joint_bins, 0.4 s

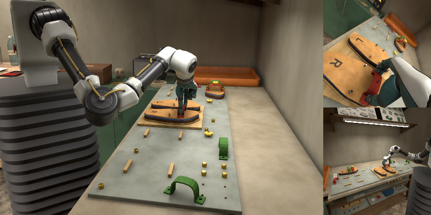R joints 12 45 114 70 -84 -28, 447 -314 79, 0 1 -100, 65 76 1, 61, tips 16 7 124, 24 83 126, 6 83 125, -10 42 56, -22 42 51. Torso joints 349. Base. Camera -115 -1160 429, 46 83 -33, 87 -49 -1

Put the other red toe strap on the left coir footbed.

138 140 136 141 122 142 208 128 123 128 128 135 128 128 135 128 128 127 133 128 127 131 128 128 128 128
